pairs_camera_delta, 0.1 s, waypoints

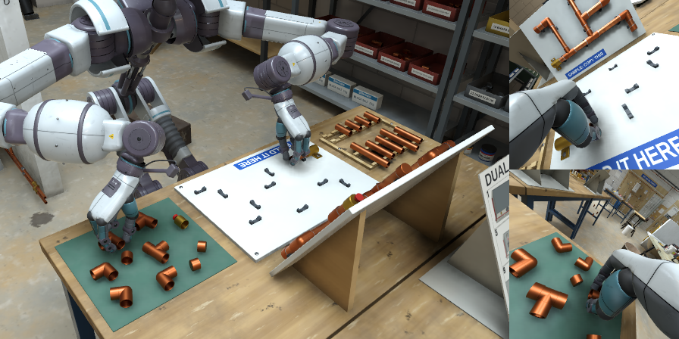R -318 167 1108, -4 82 57, -69 40 -61, 10, tips 21 36 153, 24 76 155, 9 55 80. L 106 -35 1411, -4 82 57, -69 -44 58, 0, tips 21 -42 152, 24 -71 154, 9 -54 92. Base. Camera 1607, 4 -82 -57

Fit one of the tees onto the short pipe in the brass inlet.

R: position x=-1 y=+0 z=+0 grip=-10 thumb thumb_x=+2 thumb_y=+17 thumb_z=-5 index index_x=+2 index_y=-16 index_z=-6 middle middle_x=+0 middle_y=+0 middle_z=+0 | L: position x=+6 y=-4 z=+6 grip=+3 thumb thumb_x=+0 thumb_y=+2 thumb_z=+1 index index_x=+0 index_y=-3 index_z=+1 middle middle_x=+0 middle_y=+0 middle_z=+1 | base forward=+0 left=+0 turn_left=+0.0
